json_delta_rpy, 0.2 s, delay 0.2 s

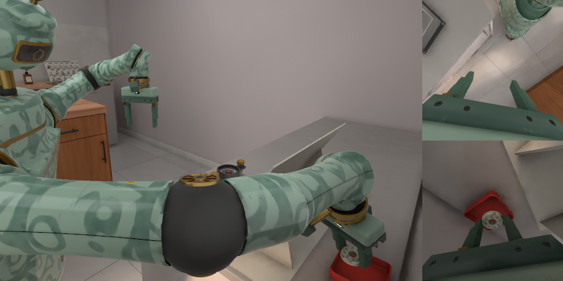R 725 -340 67, 40 2 -92, -4 100 0, 43. L 406 267 213, 0 -1 -100, -85 53 -1, 80. Base. Camera 285 -613 447, 38 87 -32, 92 -39 2

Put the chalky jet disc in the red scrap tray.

{"right": {"position": {"x": 5.8, "y": -1.4, "z": -17.1}, "grip": 0.34}}
